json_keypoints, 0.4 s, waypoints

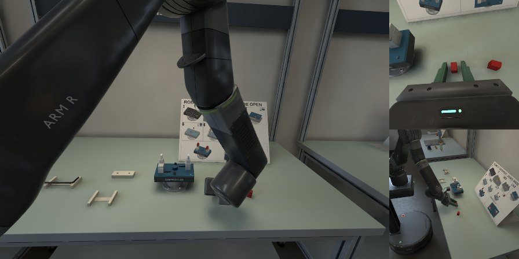R 499 -371 19, 77 -3 -64, -4 -100 0, 32. Base. Camera -1 -278 396, 95 0 -32, 1 -100 4
{"arm": {"points": [407.1, -367.2, 96.0, 500.6, -345.1, 19.4, 498.3, -397.6, 19.5]}, "base": [0.0, 0.0, 0.000]}

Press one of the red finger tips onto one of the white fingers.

{"arm": {"points": [407.1, -367.1, 95.9, 499.9, -361.1, 19.4, 499.0, -381.5, 19.4]}, "base": [-0.2, 0.2, 0.000]}
